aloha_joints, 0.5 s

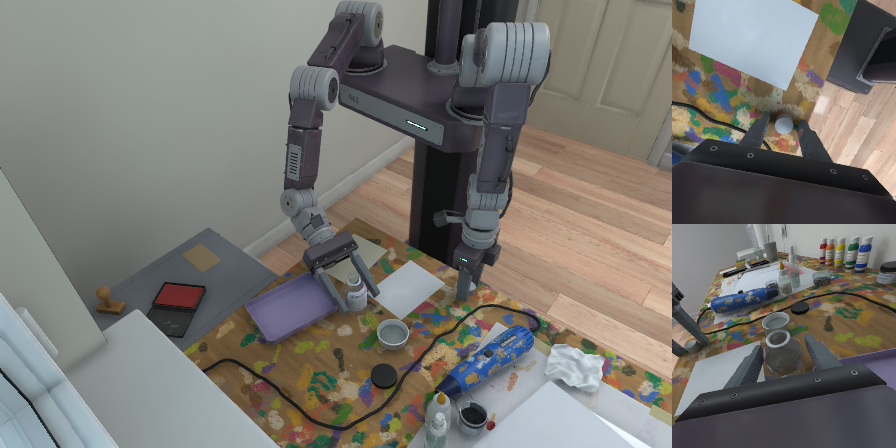R joints -25 92 63 111 52 25, 481 222 38, 15 88 -44, 99 -17 0, 70. L joints 38 59 127 0 -6 61, 273 355 15, 0 0 -100, -99 -16 0, 49. Torso joints 697. Camera 933 698 817, -49 -58 -65, -73 68 -5
[0.667, 1.035, 2.216, -0.006, -0.111, 1.068, 0.44, -0.437, 1.612, 1.102, 1.942, 0.911, 0.444, 0.64, 0.697]

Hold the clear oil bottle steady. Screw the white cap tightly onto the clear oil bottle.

[0.666, 1.035, 2.212, -0.009, -0.104, 1.072, 0.16, -0.436, 1.612, 1.101, 1.939, 0.910, 0.447, 0.40, 0.697]
